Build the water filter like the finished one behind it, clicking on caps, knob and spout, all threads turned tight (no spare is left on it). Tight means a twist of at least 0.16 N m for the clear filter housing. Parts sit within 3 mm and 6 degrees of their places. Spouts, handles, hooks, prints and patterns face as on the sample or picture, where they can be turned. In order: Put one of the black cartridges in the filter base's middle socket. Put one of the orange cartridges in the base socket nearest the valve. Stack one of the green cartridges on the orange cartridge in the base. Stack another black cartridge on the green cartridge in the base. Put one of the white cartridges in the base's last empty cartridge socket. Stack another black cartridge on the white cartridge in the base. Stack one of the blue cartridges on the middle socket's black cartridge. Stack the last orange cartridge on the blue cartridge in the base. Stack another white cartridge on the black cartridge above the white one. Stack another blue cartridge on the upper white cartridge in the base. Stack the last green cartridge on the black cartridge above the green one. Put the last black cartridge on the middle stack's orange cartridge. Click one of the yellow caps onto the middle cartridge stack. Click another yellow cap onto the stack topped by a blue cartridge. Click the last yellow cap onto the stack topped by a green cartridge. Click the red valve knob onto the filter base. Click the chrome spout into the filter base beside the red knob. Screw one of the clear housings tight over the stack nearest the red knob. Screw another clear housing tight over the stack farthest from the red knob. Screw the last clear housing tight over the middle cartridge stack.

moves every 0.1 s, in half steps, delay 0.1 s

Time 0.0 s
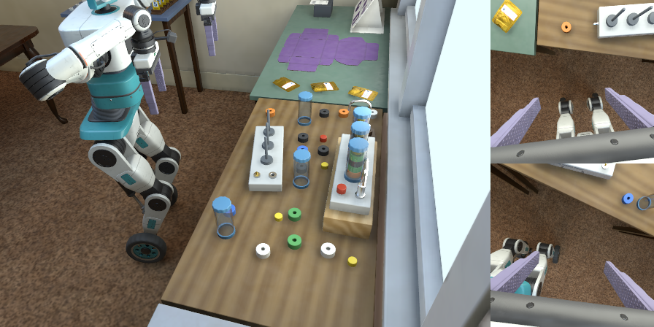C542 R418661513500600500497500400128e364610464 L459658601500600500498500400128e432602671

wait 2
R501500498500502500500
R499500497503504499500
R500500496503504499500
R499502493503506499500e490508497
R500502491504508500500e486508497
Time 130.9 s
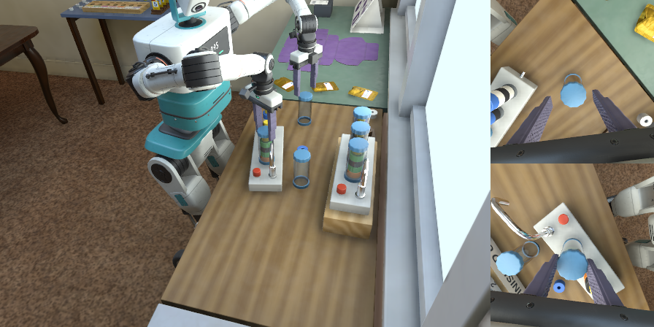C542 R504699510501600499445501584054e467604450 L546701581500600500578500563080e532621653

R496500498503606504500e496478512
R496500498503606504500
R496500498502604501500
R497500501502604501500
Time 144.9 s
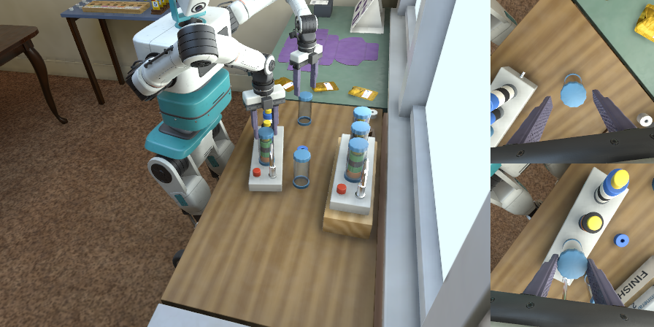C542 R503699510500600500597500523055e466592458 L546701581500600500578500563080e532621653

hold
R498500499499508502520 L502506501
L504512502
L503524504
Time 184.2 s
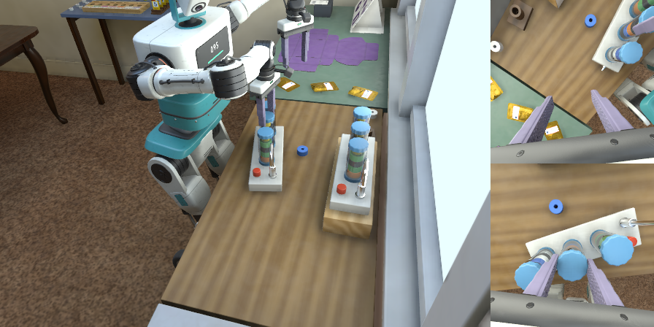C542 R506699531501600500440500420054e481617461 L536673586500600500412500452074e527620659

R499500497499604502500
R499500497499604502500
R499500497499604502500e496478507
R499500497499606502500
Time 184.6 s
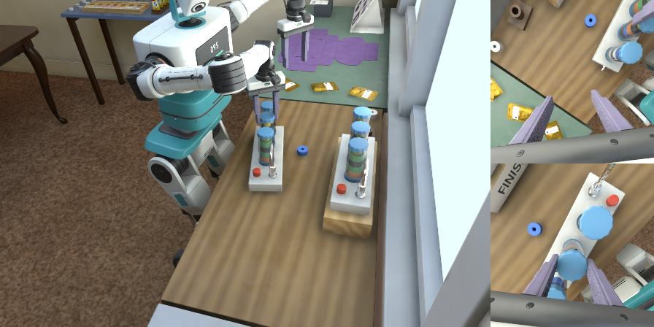C542 R506699531501600500401501485054e481614461 L536673586500600500412500452074e527620659

R499500497499606502500
R499500497499604502500
R499500497501604503500
R499500497501604503500e494472511
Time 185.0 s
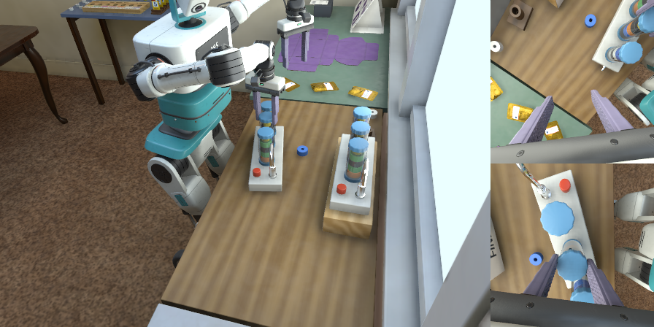C542 R506699531501600500420501559054e480610463 L536673586500600500412500452074e527620659

R499500497501604503500
R501500498501604503500
R501500498501604503500
R501500498502604501500
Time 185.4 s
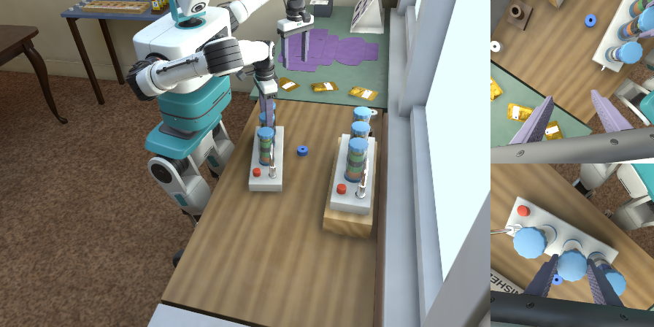C542 R505699531500600499485501599054e479604466 L536673586500600500412500452074e527620659

R501500498502604501500
R501500498502604501500
R501500498502604501500
R501500498501604498500
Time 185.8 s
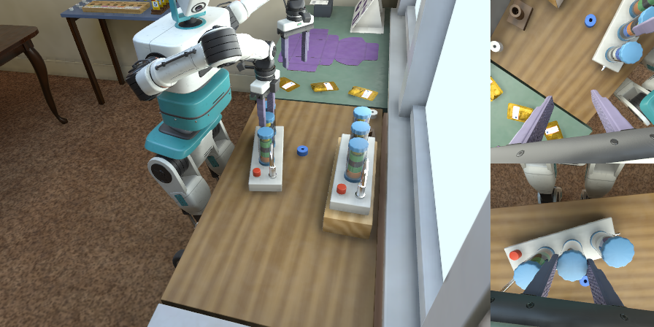C542 R505699531499600499559501581054e478599469 L536673586500600500412500452074e527620659

R501500498501604498500
R501500498500604500500e487464525
R501498498500596500515
R501498498500560500500
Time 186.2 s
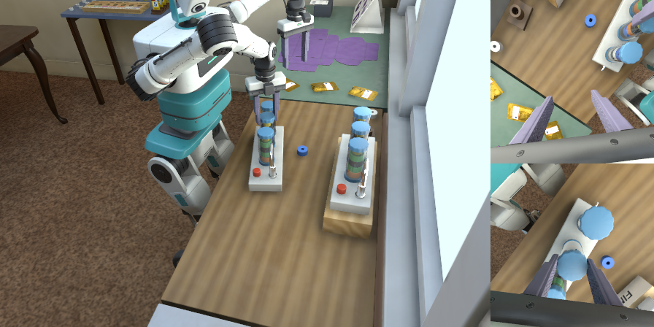C542 R505699531499600500599501517054e476593473 L536673586500600500412500452074e527620659

R501498498500522500500
hold
hold
hold
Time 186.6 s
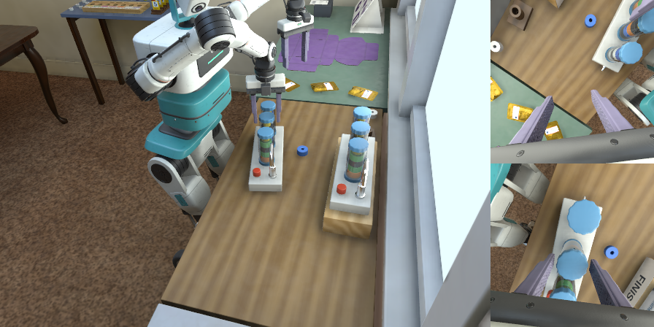C542 R506699531500600500600500499069e475590475 L536673586500600500412500452074e527620659

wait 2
R500500500500456500500
R498500499498414499500
R498500499501398498500
R500500500501398498500
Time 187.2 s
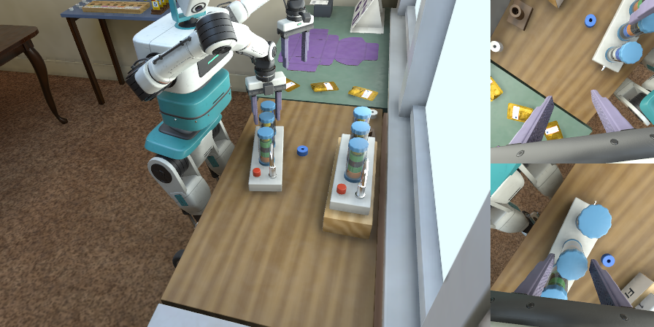C542 R505699531500600500595500531069e476593473 L536673586500600500412500452074e527620659

R500500500500398500500
R500500500500398500500
R500500500500398500500
R500500500500398500500
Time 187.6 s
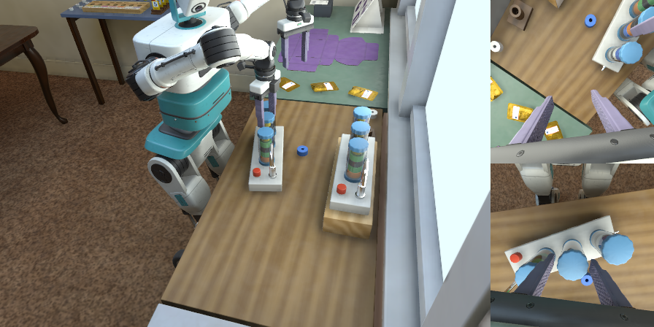C542 R505699531500600500546500589069e478600468 L536673586500600500412500452074e527620659

R500500500501398498500e506522489
R500500500501398498500
R500500500500396500500
R500500500500396500500
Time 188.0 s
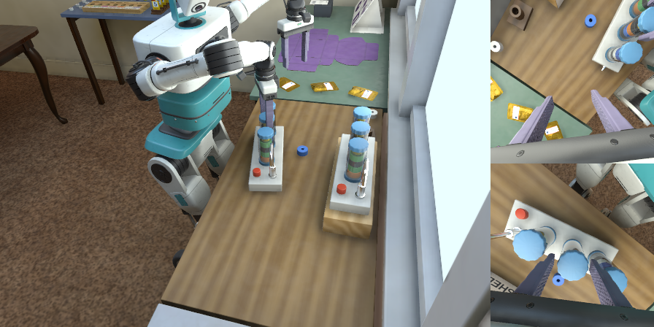C542 R505699531500600500471500596069e479605465 L536673586500600500412500452074e527620659

R500500500501398498500
R500500500500398500500e503514495
R500500500498398499500
R499500502500398500500
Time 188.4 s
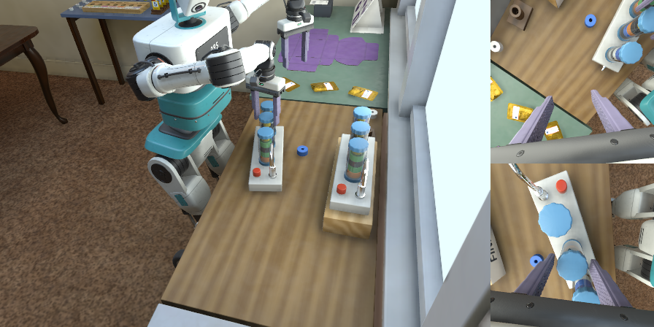C542 R505699531500600500412500547069e480610463 L536673586500600500412500452074e527620659

R500500500500398500500
R501500498500398500500
R500500500500398500500
R500500500500398500500e502514496
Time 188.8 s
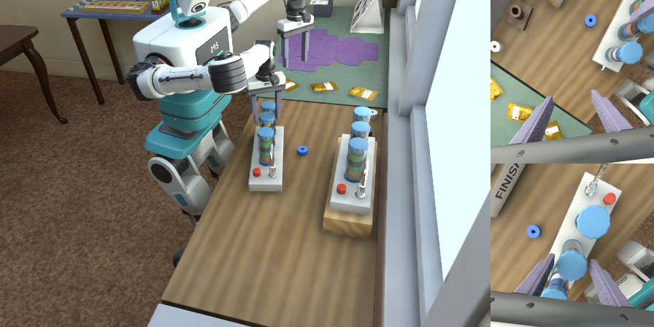C542 R506699531500600500404500471069e481614461 L536673586500600500412500452074e527620659

R500500500500396500500
R500500500500404500500
R500500500500442500500
R500500500500480500500
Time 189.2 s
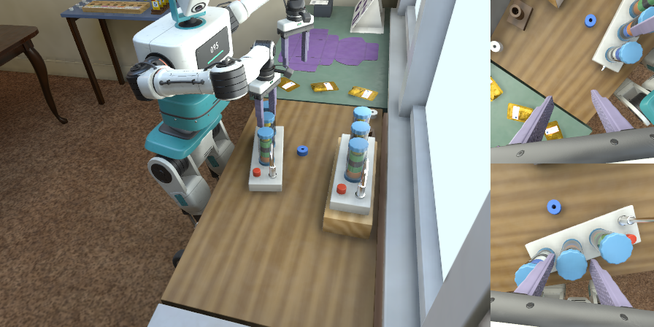C542 R506699531500600500450500413069e481618460 L536673586500600500412500452074e527620659

hold
R500500500500500500460
R500500500500500500460
R500500500500500500460
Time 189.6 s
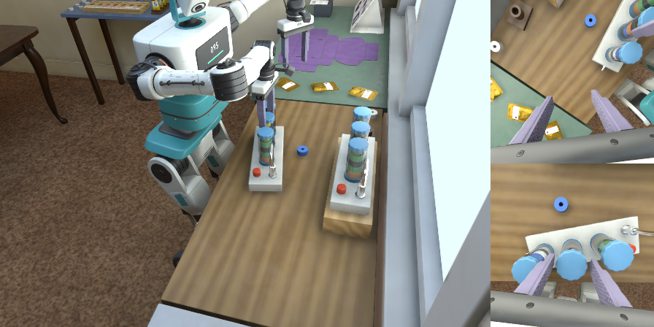C542 R505699531500600500459500409069e481618460 L536673586500600500412500452074e527620659

R500500500500500500460
R499500497500508500490
R499500497500544500490e498486504
R499500497500582500490
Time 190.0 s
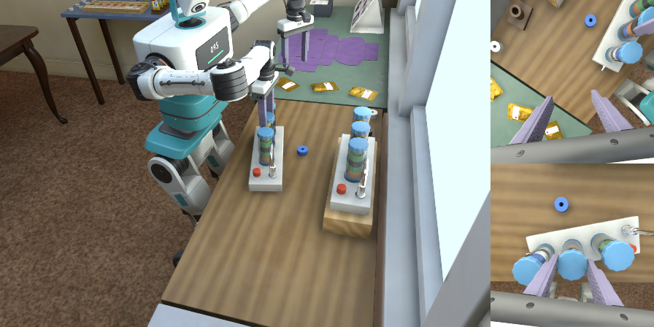C542 R506699531500600500457500410054e481618460 L536673586500600500412500452074e527620659

R499500497500600500500
R499500497499604502500
R499500497499604502500
R499500497499604502500e496478507
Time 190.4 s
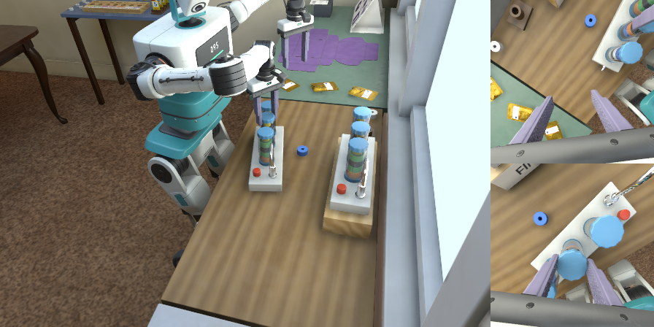C542 R506699531500600500410500457054e481615461 L536673586500600500412500452074e527620659

R499500497499606502500
R499500497499606502500
R499500497499604502500
R499500497501604503500
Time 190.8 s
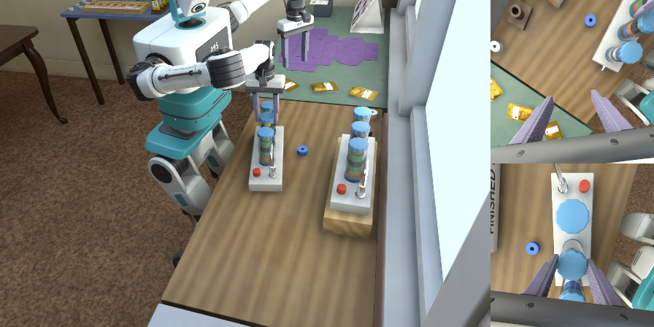C542 R506699531501600500406501534054e480611463 L536673586500600500412500452074e527621659

R499500497501604503500
R499500497501604503500e494474511
R499500497501604503500
R501500498502604501500
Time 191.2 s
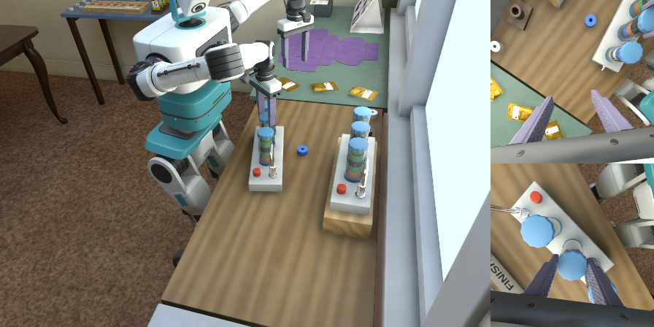C542 R505699531501600499457501590054e480606465 L536673586500600500412500452074e527621659

R501500498502604501500
R501500498502604501500
R501500498502606501500
R501500498502606501500
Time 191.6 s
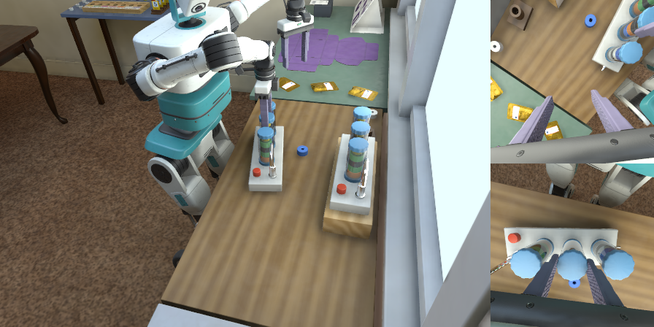C542 R505699531500600499532501595054e479601468 L536673586500600500412500452074e527621659

R501500498502604501500
R501500498500604500500e490466519
R501500498500604500500
R501500498500596500515
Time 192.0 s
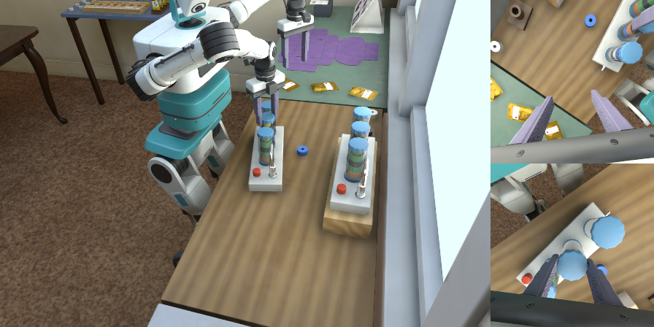C542 R505699531499600500590501544054e477595471 L536673586500600500412500452074e527620659

R501498498500560500500
R501498498500522500500
hold
hold
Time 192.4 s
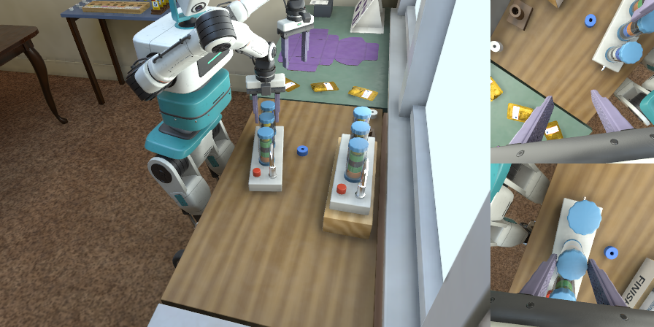C542 R506699531500600500600500499069e475591474 L536673586500600500412500452074e527620659

hold
hold
hold
R498502499500456500500
R498500499498412499500
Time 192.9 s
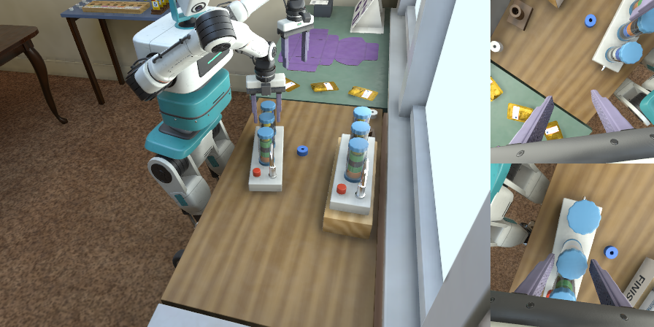C542 R506699531500600500600500503069e475591474 L536673586500600500412500452074e527620659

R500500500499398497500
R500500500501398498500
R500500500500398500500
R500500500500398500500
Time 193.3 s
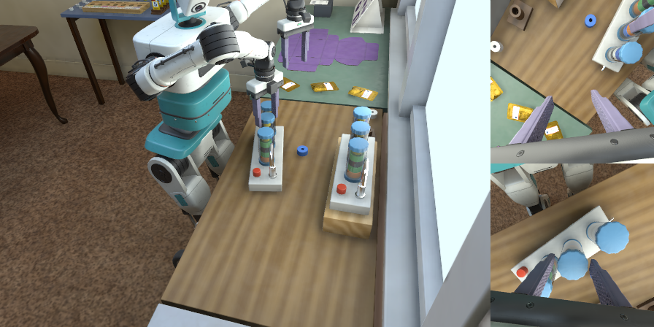C542 R505699531500600500570500572069e477597469 L536673586500600500412500452074e527620659

R500500500500398500500
R500500500500398500500
R501500498500396500500e505520491
R500500500500396500500
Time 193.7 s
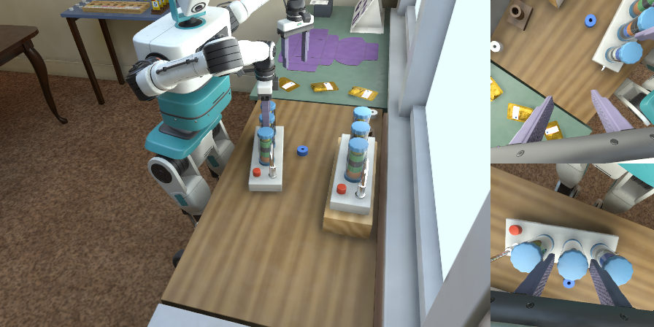C542 R505699531499600500499500600069e479604466 L536673586500600500412500452074e527620659

R500500500501398498500
R500500500501398498500
R500500500500398500500
R499500502500398500500
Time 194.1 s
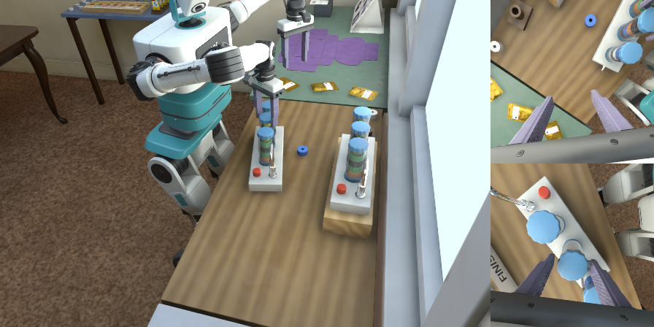C542 R505699531500600500429500570069e480608463 L536673586500600500412500452074e527620659

R500500500500396500500e503514495
R500500500500396500500
R500500500500398500500
R500500500500398500500
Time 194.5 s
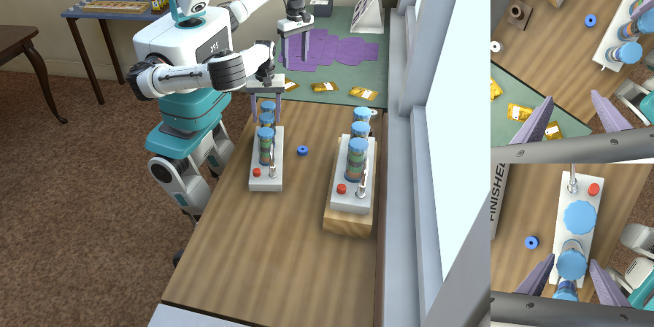C542 R505699531500600500400500499069e481612462 L536673586500600500412500452074e527620659

R500498500500398500500
R500500500500398500500
R500500500500396500500e500510496
R500500500500404500500
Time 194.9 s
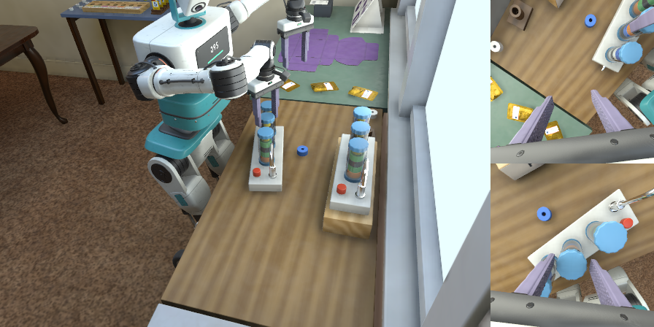C542 R505699531500600500429500429069e481617461 L536673586500600500412500452074e527620659

R500498500500440500500
R500500500
hold
R500500500500500500460
